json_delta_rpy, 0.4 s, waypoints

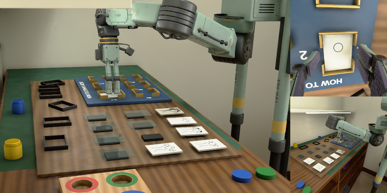R 621 -95 847, 0 19 -98, 1 98 19, 70. Base. Camera 899 1250 1209, -28 -92 -27, -96 28 2

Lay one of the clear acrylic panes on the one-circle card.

{"arm": {"position": {"x": 14.3, "y": 34.0, "z": 24.0}, "rotation": {"roll": -1.8, "pitch": 0.3, "yaw": -0.1}}, "base": {"forward": -0.1, "left": 0.0, "turn_left": 0.0}}
